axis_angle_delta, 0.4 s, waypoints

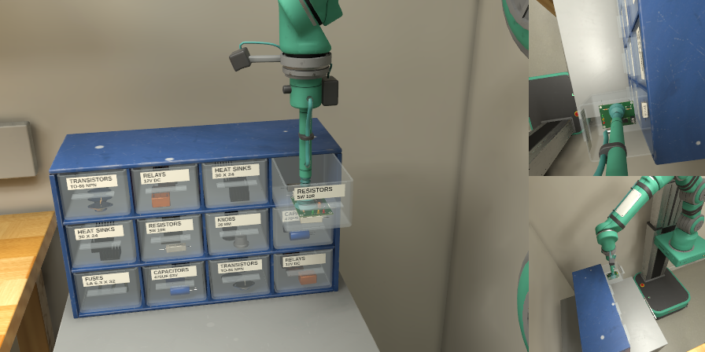R 148 -547 186, 0 0 -100, 2 -100 0, 40. Camera 321 256 581, -13 -92 -38, -99 15 -2

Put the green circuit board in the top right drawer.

position: 0.0 0.0 3.6
